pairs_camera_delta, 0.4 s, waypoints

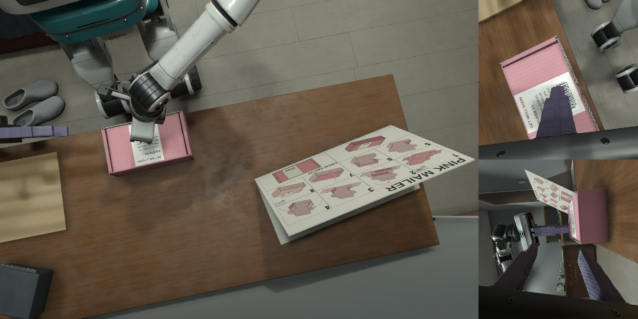R -457 -70 891, 100 -5 5, -5 -6 100, 70. L -258 -73 925, -33 22 92, 4 -97 25, 0. Camera 997, 0 -15 -99

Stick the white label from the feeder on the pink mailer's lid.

R: position x=+0 y=+0 z=+1 rotation rx=+0.0 ry=+0.0 rz=+0.1 | L: position x=-2 y=-5 z=+14 rotation rx=+0.2 ry=+0.0 rz=+0.1
